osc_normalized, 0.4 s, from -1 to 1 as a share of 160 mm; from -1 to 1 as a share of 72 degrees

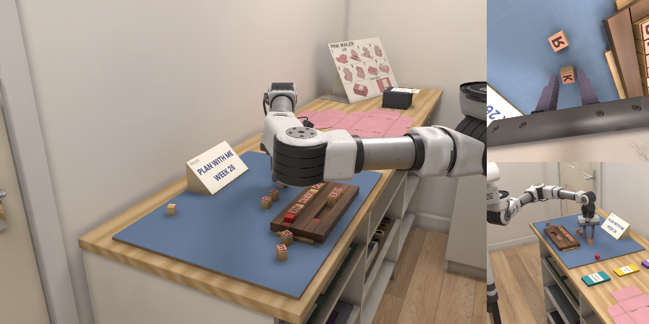R 699 -107 36, 0 0 -100, -95 30 0, 31. Base. Camera 286 883 498, 44 -82 -36, -89 -46 -2

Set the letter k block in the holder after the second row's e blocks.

[0.000, 0.000, 0.000, 0.000, 0.000, 0.000, 1.00, 0.000, 0.000, 0.000]
